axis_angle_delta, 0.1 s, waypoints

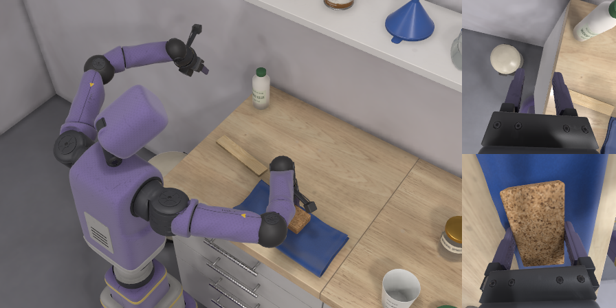R 349 -307 57, -1 -16 -99, -100 8 0, 61. L 544 168 210, 57 6 -82, 10 -99 0, 37. Camera -480 -806 1438, 50 42 -76, 61 -79 -3

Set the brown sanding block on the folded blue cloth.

right position: 0.0 -0.3 -2.6; rotation: -0.75 -0.42 0.51 0.4; gripper: 5.2
left position: 0.0 0.1 0.0; rotation: -0.57 0.52 -0.64 0.7
